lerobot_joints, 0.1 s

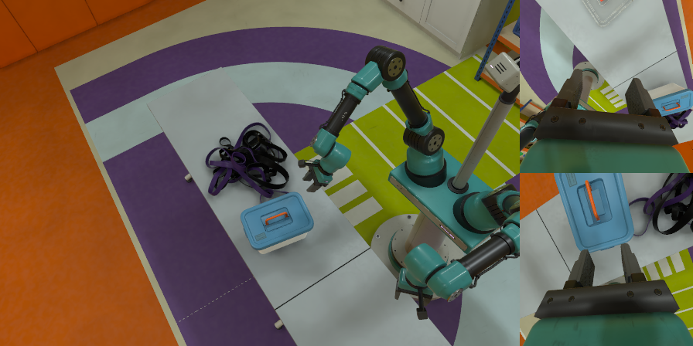R joints 1 14 110 120 -32 60, 572 -300 316, 54 -20 -82, -36 -93 0, 45. L joints -4 25 65 152 -85 43, 640 273 495, 11 14 -98, 63 -78 -4, 70. Camera 1119 397 1805, -24 -49 -84, -82 57 -10
{"right_j1.pos": 1.5, "right_j2.pos": 14.5, "right_j3.pos": 110.0, "right_j4.pos": 119.8, "right_j5.pos": -31.9, "right_j6.pos": 59.9, "right_grip.pos": 47, "left_j1.pos": -4.4, "left_j2.pos": 25.2, "left_j3.pos": 65.5, "left_j4.pos": 151.7, "left_j5.pos": -85.4, "left_j6.pos": 43.3, "left_grip.pos": 74}

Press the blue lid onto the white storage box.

{"done": true}
